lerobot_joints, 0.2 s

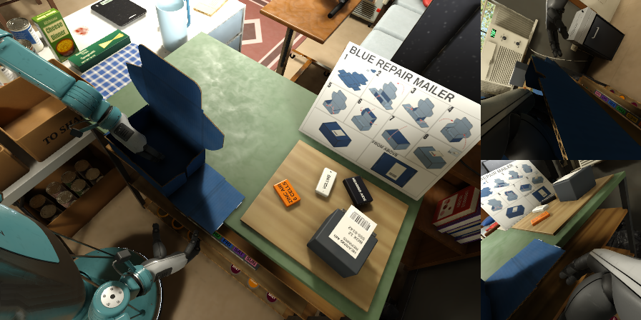R joints -15 48 -48 129 132 61 -7, 331 -198 0, 70 56 -44, 49 -83 -28, 91, tips 15 -6 125, 21 100 126, 4 99 125. L joints 83 32 -111 101 58 -22 -15, 460 29 17, 38 -6 -92, 6 100 -4, 60, tips 11 -13 124, 19 -88 125, 4 -88 125. Torso joints 335. Base. Camera 244 -395 720, 45 23 -86, 59 -80 9
{"right_j1.pos": -14.8, "right_j2.pos": 48.0, "right_j3.pos": -47.5, "right_j4.pos": 128.7, "right_j5.pos": 131.6, "right_j6.pos": 61.3, "right_j7.pos": -6.7, "right_grip.pos": 95, "right_thumb_x.pos": 15.4, "right_thumb_y.pos": -6.4, "right_thumb_z.pos": 124.6, "right_index_x.pos": 21.1, "right_index_y.pos": 99.9, "right_index_z.pos": 125.6, "right_middle_x.pos": 4.0, "right_middle_y.pos": 99.5, "right_middle_z.pos": 125.4, "left_j1.pos": 82.6, "left_j2.pos": 32.2, "left_j3.pos": -110.9, "left_j4.pos": 101.3, "left_j5.pos": 57.7, "left_j6.pos": -22.1, "left_j7.pos": -14.7, "left_grip.pos": 62, "left_thumb_x.pos": 11.5, "left_thumb_y.pos": -12.7, "left_thumb_z.pos": 123.6, "left_index_x.pos": 19.4, "left_index_y.pos": -87.8, "left_index_z.pos": 124.8, "left_middle_x.pos": 4.0, "left_middle_y.pos": -87.5, "left_middle_z.pos": 125.4, "t1.pos": 334.7, "forward.pos": 0.0, "left.pos": 0.0, "turn_left.pos": 0.0}

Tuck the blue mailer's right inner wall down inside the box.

{"right_j1.pos": -9.0, "right_j2.pos": 46.1, "right_j3.pos": -46.4, "right_j4.pos": 124.8, "right_j5.pos": 137.5, "right_j6.pos": 59.9, "right_j7.pos": -9.9, "right_grip.pos": 92, "right_thumb_x.pos": 15.4, "right_thumb_y.pos": -4.4, "right_thumb_z.pos": 124.6, "right_index_x.pos": 21.2, "right_index_y.pos": 97.9, "right_index_z.pos": 125.6, "right_middle_x.pos": 4.0, "right_middle_y.pos": 96.5, "right_middle_z.pos": 125.4, "left_j1.pos": 82.0, "left_j2.pos": 31.4, "left_j3.pos": -111.7, "left_j4.pos": 99.7, "left_j5.pos": 57.8, "left_j6.pos": -22.5, "left_j7.pos": -14.9, "left_grip.pos": 68, "left_thumb_x.pos": 15.5, "left_thumb_y.pos": -7.3, "left_thumb_z.pos": 124.6, "left_index_x.pos": 21.4, "left_index_y.pos": -87.3, "left_index_z.pos": 125.4, "left_middle_x.pos": 4.1, "left_middle_y.pos": -87.8, "left_middle_z.pos": 125.5, "t1.pos": 334.1, "forward.pos": -0.1, "left.pos": 0.0, "turn_left.pos": 0.0}
